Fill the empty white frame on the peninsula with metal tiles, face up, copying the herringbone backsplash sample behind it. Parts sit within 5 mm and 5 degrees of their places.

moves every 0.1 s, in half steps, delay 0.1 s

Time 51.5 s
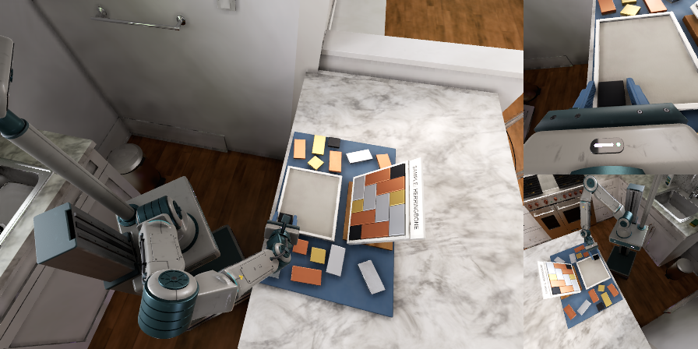C560 R516740340519560577597500477056e453642261

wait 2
R499480496
R496462490500500500504
R490454463497500500500
R480460436496500501500
R477474414493502501500
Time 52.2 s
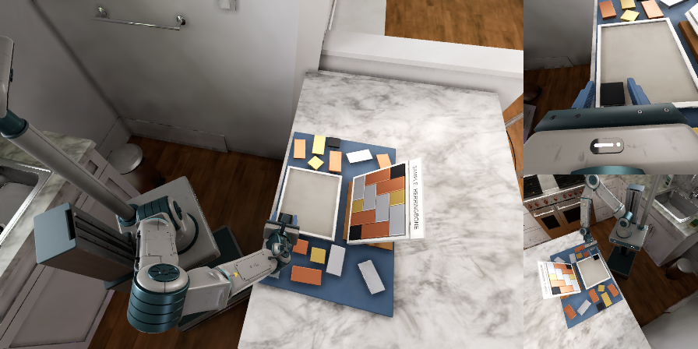C560 R515733335519562577597499477060e445634265

R476486410493502501500
R476498410491500503500
R474506409493500504500
R473516410491500503500
R474526414493500501500e485506490
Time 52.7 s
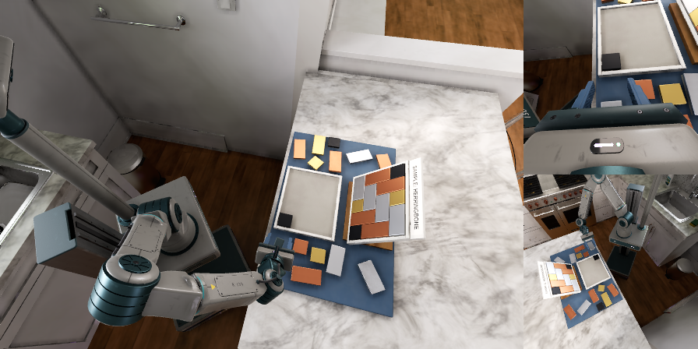C560 R508731311518567572597500476060e435630265

R480532436
R490534460496500501500
R496524482
hold
hold
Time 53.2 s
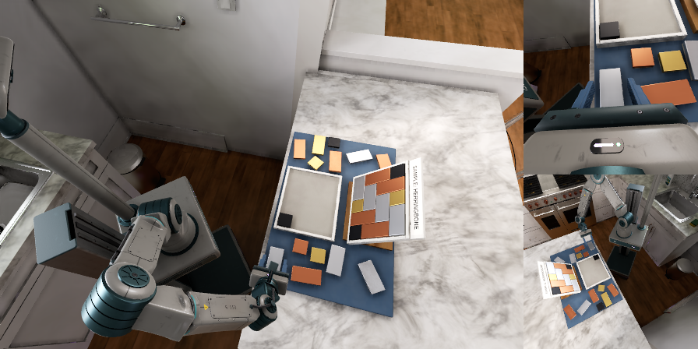C560 R505738299518570570597499476060e435633262

hold
R502514514
R504528527
R504528527
R501518513
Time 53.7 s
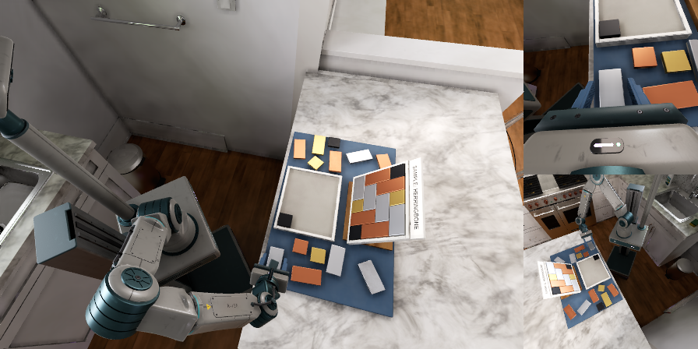C560 R505742303518570570597499476060e437635260

R500508503
hold
hold
R500498500500500500477
hold
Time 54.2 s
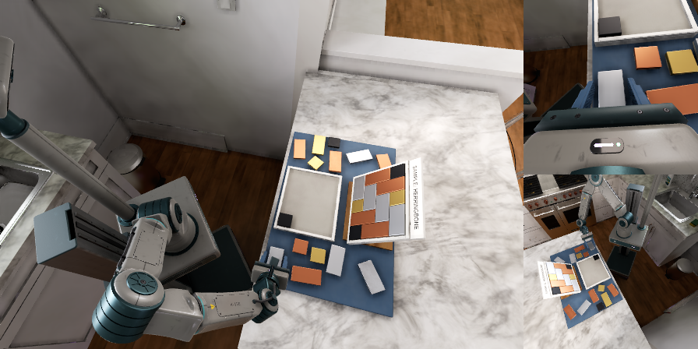C560 R505743303518570569597499476060e438636260

R500500500
hold
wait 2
R500476500
R501452507
R509442536
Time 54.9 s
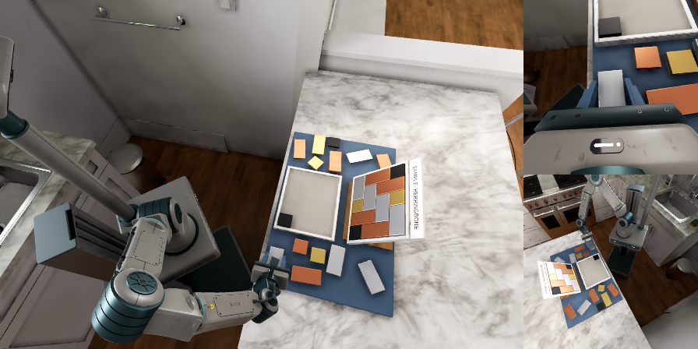C560 R505742303518570570597500476048e437635260

R518450571
R526464594
R528476603e532482536
R528486605e540490534
R528490605
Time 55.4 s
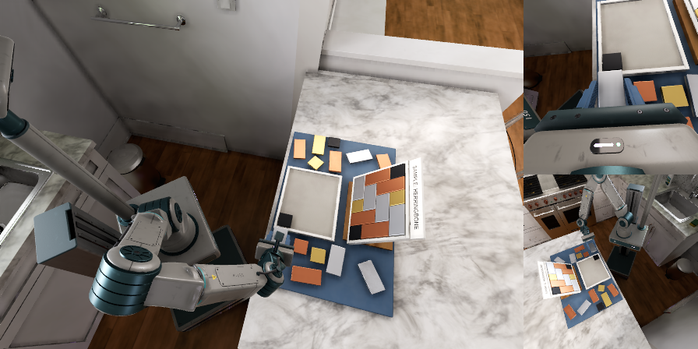C560 R510731321518570569597499476048e439627270

R528492605
R528494605
R528500605
R528502605
R528504605
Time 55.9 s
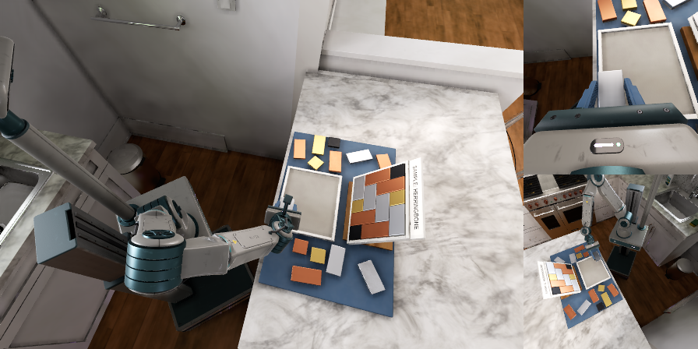C560 R518730351518570570597499476048e455628279

R530506604
R530512604
R527518598
R523522580500502500500
R516526554
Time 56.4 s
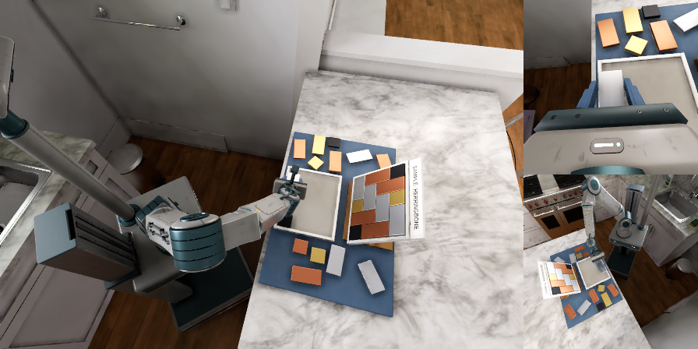C560 R525732375518569570597499476048e469632288

R508518526
R503506509
hold
hold
R501508499
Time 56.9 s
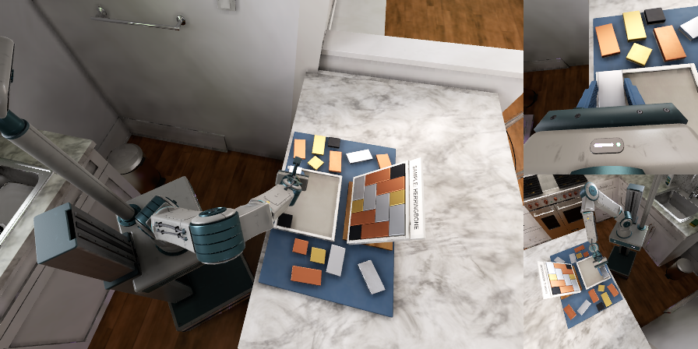C560 R527736383518569570597499475048e475636291

R503518500
R501522501
R501520501
R500512500
R500504500500498500510
